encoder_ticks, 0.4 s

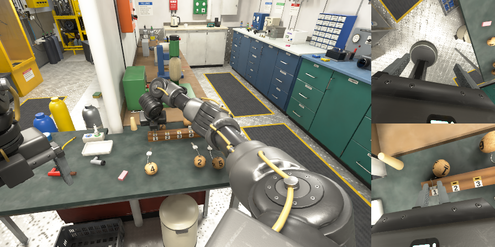R joints 67 47 -44 52 -73 -49 118, 672 -603 65, 35 -36 -86, -71 -70 0, 21. L joints 143 -16 -123 88 -39 51 -157, 449 -87 286, 0 0 -100, 0 -100 0, 110. Torso joints 774. Camera 103 -72 590, 49 -68 -55, -81 -59 0
2811,2578,1545,2640,1222,1492,3388,21,3670,1869,643,3050,1610,2633,261,110,774

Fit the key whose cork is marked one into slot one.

2798,2577,1541,2637,1246,1498,3376,0,3670,1869,643,3049,1610,2634,261,110,774
